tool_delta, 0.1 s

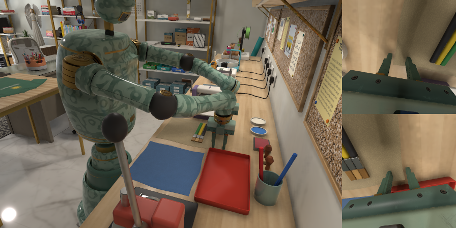R 218 530 791, 0 100 -1, 95 -1 -31, 34. L 283 526 972, 0 100 0, -95 0 32, 35. Base. Camera 1393, 1 44 90, 100 -2 0

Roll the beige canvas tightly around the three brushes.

R500500504500500500501 L501499501 B500500500
